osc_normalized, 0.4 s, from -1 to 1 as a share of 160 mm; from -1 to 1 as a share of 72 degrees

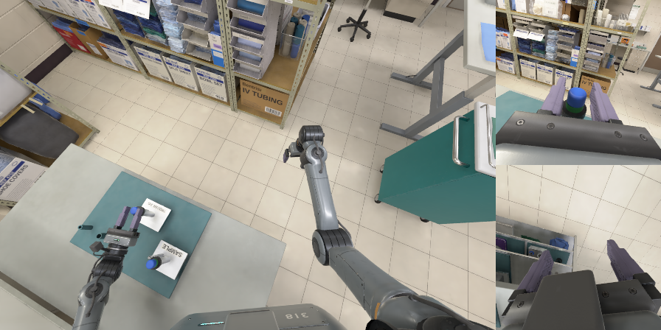R 529 -252 142, 0 0 -100, 0 -100 0, 94. L 337 439 185, 97 -23 -4, -23 -97 -1, 42. Base. Camera 216 -4 908, 36 -3 -93, -7 -100 0

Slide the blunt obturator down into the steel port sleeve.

[0.000, 0.000, 0.000, 0.000, 0.000, 0.000, -1.00, -0.214, 0.051, 0.288, 0.000, 0.000, 0.000, -0.68, 0.000, 0.000, 0.000]
